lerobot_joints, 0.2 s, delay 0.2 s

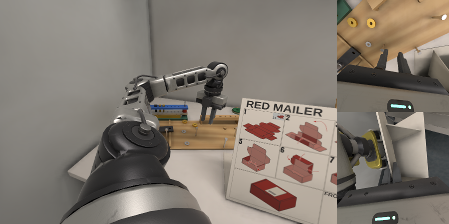R joints 130 50 -117 126 -31 74 -25, 242 -111 174, -46 35 -81, 87 0 -49, 3. L joints 64 86 -52 95 -89 105 39, 363 490 109, -4 -2 -100, 50 -87 0, 27. Torso joints 326. Base. Head 74 29. Camera 66 87 406, 25 84 -48, 96 -28 0
{"right_j1.pos": 129.7, "right_j2.pos": 50.3, "right_j3.pos": -116.7, "right_j4.pos": 125.8, "right_j5.pos": -31.3, "right_j6.pos": 74.1, "right_j7.pos": -25.1, "right_grip.pos": 2, "left_j1.pos": 64.5, "left_j2.pos": 85.6, "left_j3.pos": -52.0, "left_j4.pos": 95.1, "left_j5.pos": -89.2, "left_j6.pos": 104.6, "left_j7.pos": 39.0, "left_grip.pos": 24, "t1.pos": 326.4, "forward.pos": 0.0, "left.pos": 0.0, "turn_left.pos": 0.0, "pan.pos": 73.6, "tilt.pos": 28.8}

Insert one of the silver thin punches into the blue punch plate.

{"right_j1.pos": 129.7, "right_j2.pos": 50.2, "right_j3.pos": -116.6, "right_j4.pos": 125.5, "right_j5.pos": -30.9, "right_j6.pos": 74.4, "right_j7.pos": -25.1, "right_grip.pos": 0, "left_j1.pos": 65.6, "left_j2.pos": 73.8, "left_j3.pos": -51.8, "left_j4.pos": 94.5, "left_j5.pos": -90.2, "left_j6.pos": 107.6, "left_j7.pos": 65.3, "left_grip.pos": 24, "t1.pos": 326.6, "forward.pos": 0.0, "left.pos": 0.0, "turn_left.pos": 0.0, "pan.pos": 73.5, "tilt.pos": 28.8}
